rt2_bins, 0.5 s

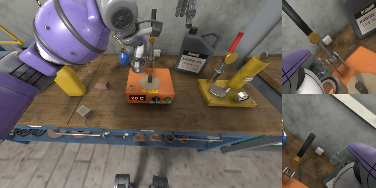R 554 -106 1092, 0 0 -100, 100 0 0, 96, tips 15 -12 123, 21 106 124, 4 106 125, -13 107 122. L 536 24 940, 0 0 -100, -98 22 0, 53, tips 16 -13 125, 21 -81 125, 4 -82 125, -13 -74 121. Camera 198 3 1164, 63 3 -78, 5 -100 0

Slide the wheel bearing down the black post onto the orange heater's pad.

0 128 128 128 128 128 128 0 128 128 128 128 128 128 128 128 128 128 128 128 123 94 120 129 128 110 153 127 128 127 128 128 128 128 128 128 128 128 128
